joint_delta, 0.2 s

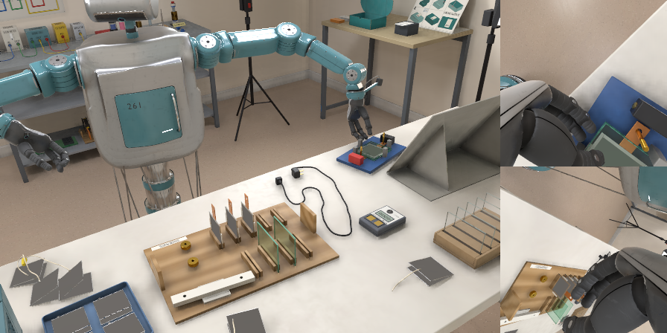R joints 74 75 -59 104 125 -63 -142, 494 -281 271, 80 42 -43, -59 70 -41, 22, tips 15 29 125, 24 65 125, 6 66 125. L joints 56 94 -80 62 116 -58 150, 320 733 58, 74 9 -67, 65 15 74, 22, tips 15 -29 124, 24 -65 125, 6 -66 125. Torso joints 389. Base. Camera 1555 -124 785, -82 27 -50, 34 94 -6

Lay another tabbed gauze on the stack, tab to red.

R500500500500500500501499t500500500i500500500m500500500 L505541508543512507500501t500500500i500500500m500500500 B500500500
